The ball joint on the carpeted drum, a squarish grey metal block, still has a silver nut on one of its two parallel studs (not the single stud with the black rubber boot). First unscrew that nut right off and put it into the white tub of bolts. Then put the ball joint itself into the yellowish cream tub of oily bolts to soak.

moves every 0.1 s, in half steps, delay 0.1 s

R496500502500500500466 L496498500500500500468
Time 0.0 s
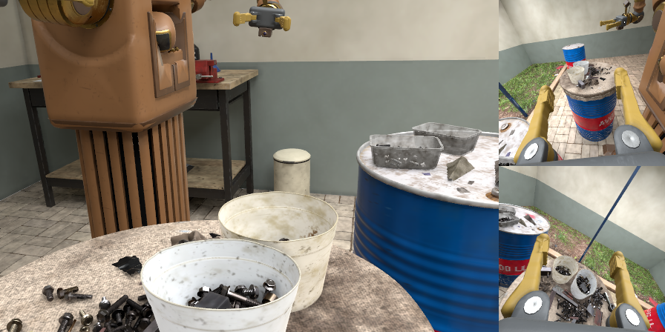C519 R450489382600506497498482402100e408419415 L506503507484507402402488515100e496464628

R503512505501498506500e541504498 L496502495499500494500
R514532511501496515500e577508494 L493508486500500482500
R533560522501494530500e632518496 L491516469500498467500
R551588531502492546500e663526506 L488524452499498452500
R559604536501490553500e665530520 L484528439498498441500
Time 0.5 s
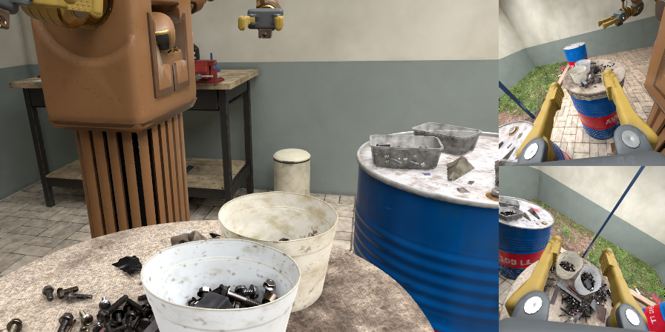C519 R455497385598521500503483401066e422421414 L506505502486509401401504515068e499468626

R559608538502490555500e650530534 L479530434498498436500
R551600536502492550500 L472528433497500439500
R539582530503494543500 L471522445497500448500
R532566525501494535500e580518541 L476520456498500459500
R527554520501494530500e566516539 L481516465499498465500
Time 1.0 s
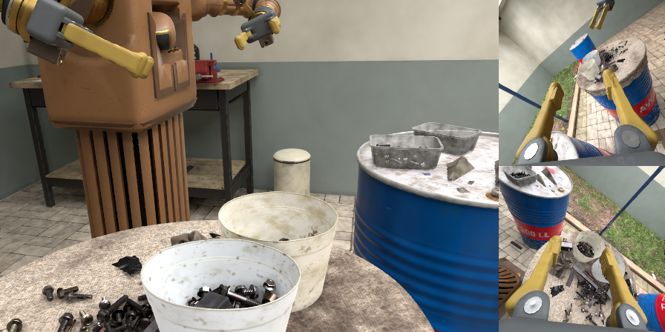C519 R467517392585552506514488402066e444426419 L503510491490513401411543515068e505497621

R524550517501494529500e566518539 L482514467500496467500
R530562521501494535500e584530550 L480518459498496459500
R543584528503492543500e607548566 L485524447498496445500
R554604534503492547500e617566572 L487530437496496433500
R558612532503492547500e615578569 L487532431497496426500
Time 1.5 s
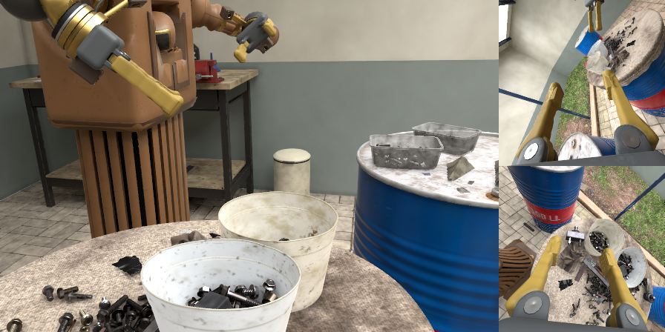C519 R477535398565575511522495403066e459431428 L502515480498514401434574512068e506516611

R552614526501494539500e601584553 L483534428499496425500
R545612520501494530500e585588534 L481532429499496425500
R539612512501496520500e571594513 L482534431500496427500
R538610506e558596496 L483532433498498428500
R531598500 L486528443499498438500
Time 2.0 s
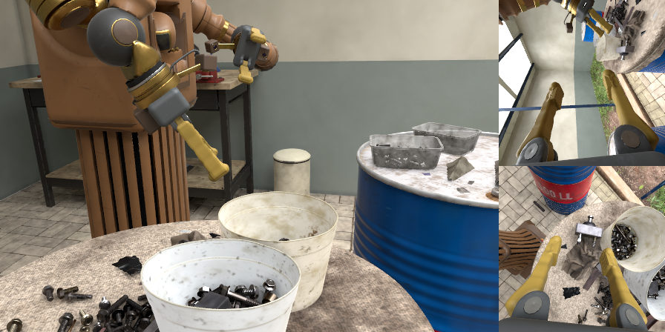C519 R487557401550586514526501403066e475448433 L500522467507512401477597510068e506530594

R524582499 L487522455499498452500
R515556499 L490512474500498469500
L492506488
hold
L496500500
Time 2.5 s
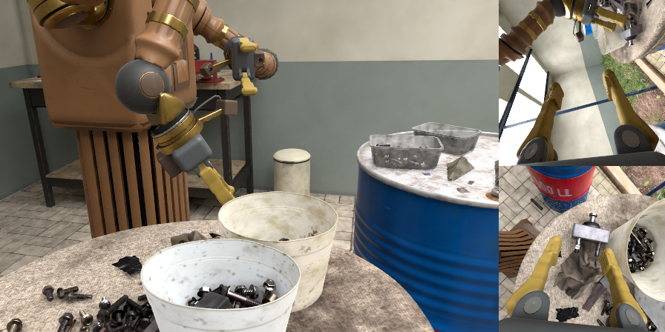C519 R491569401550585514526501403066e479458430 L499525460511510401499600510068e505533588

hold
hold
hold
hold
hold
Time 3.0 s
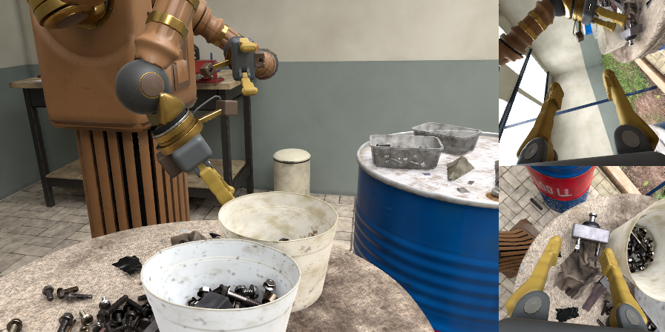C519 R491569401550585514526500403066e479457430 L499524460511510401499600510068e505533588

R494498501 L494500501
R492498502 L491500500
hold
hold
L494500501
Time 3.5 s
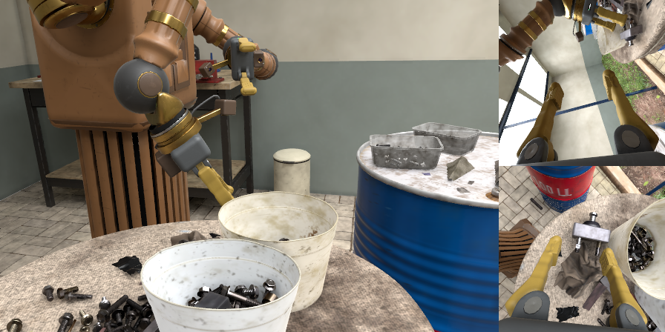C519 R490568401550585514526500403066e479457430 L498524460511510401499600510068e505533587

hold
hold
R498514496500498500500
R499530489500496500500
R502548486500494500500e515558486
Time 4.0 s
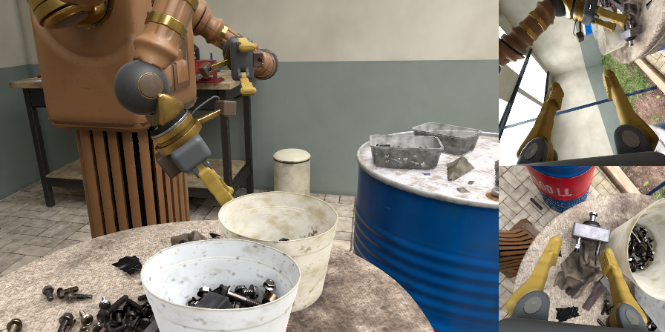C519 R491570400550586514527500404066e479459429 L498524461511510401499600510068e505533588

R503554483500494500500e515564486
R505550491
R508540498
R511532504
R512526506
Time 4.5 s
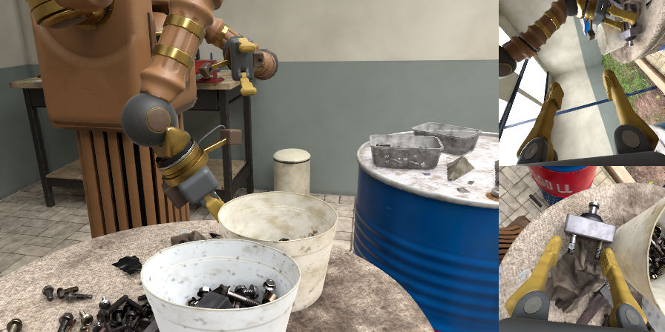C519 R493580398549585516529501404066e480468426 L498524461511510401499600510068e505533588

R507518505
hold
hold
R496500502500498500476
hold
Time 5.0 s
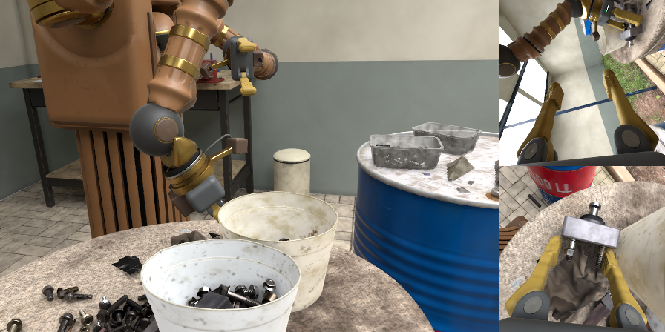C519 R494583399549586515529500404065e481470426 L498524461511510401499600510068e505533588

hold
R495500503500500500500
hold
hold
hold
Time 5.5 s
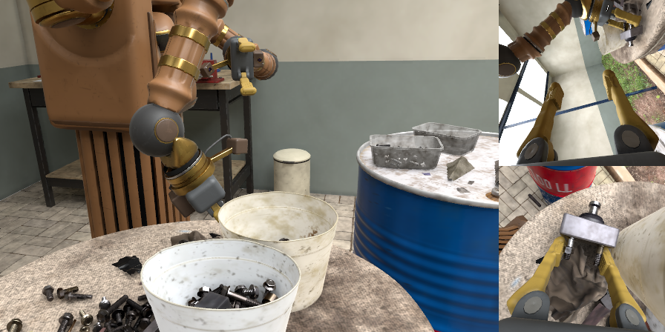C519 R494583398549586515530500404054e481470426 L498524461511510401499600510068e505533588

hold
hold
hold
hold
hold
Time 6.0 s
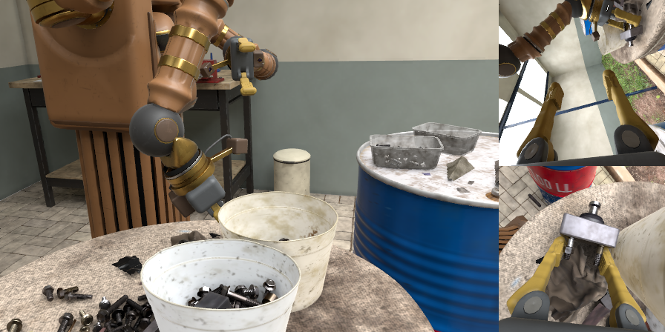C519 R494583398549586515529500404054e481470426 L498524461511510401499600510068e505533588

hold
hold
hold
hold
hold
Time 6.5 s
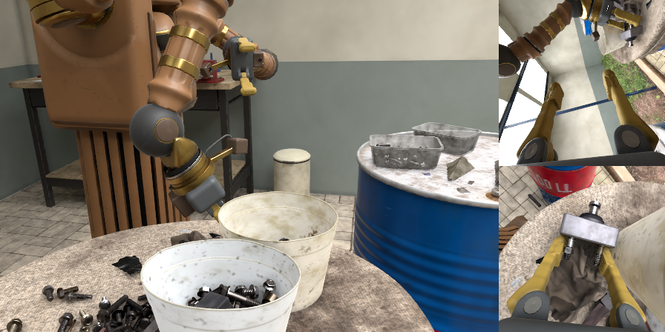C519 R494583398549586515529500404054e481470426 L498524461511510401499600510068e505533588

hold
hold
hold
hold
hold
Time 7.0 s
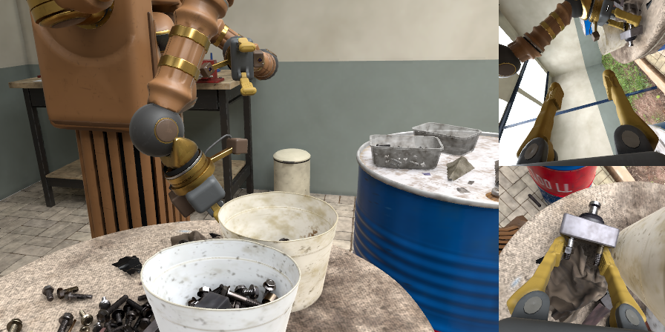C519 R494583398549586515529500404054e481470426 L498524461511510401499600510068e505533588

hold
hold
hold
hold
hold
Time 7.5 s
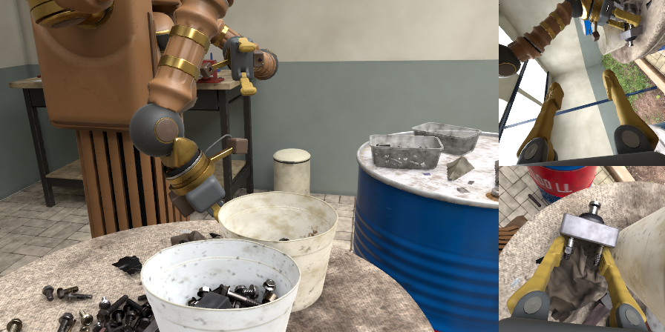C519 R494583398549586515529500404054e481470426 L498524461511510401499600510068e505533588

hold
hold
hold
hold
hold
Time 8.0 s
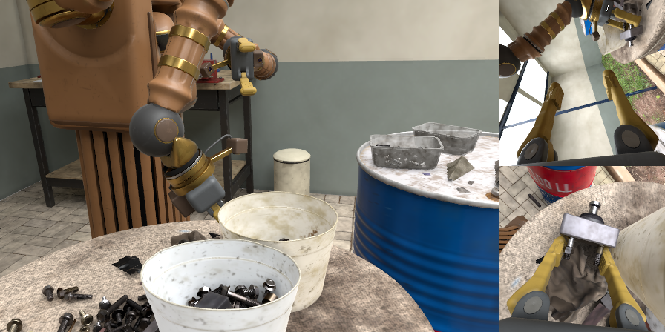C519 R494583398549586515529500404054e481470426 L498524461511510401499600510068e505533588

hold
hold
hold
hold
hold
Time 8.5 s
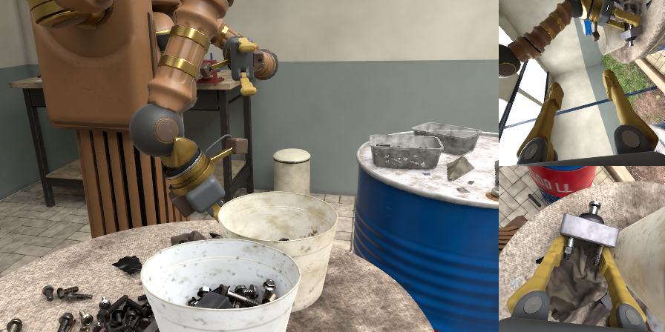C519 R494583398549586515529500404054e481470426 L498524461511510401499600510068e505533588

hold
hold
hold
hold
hold
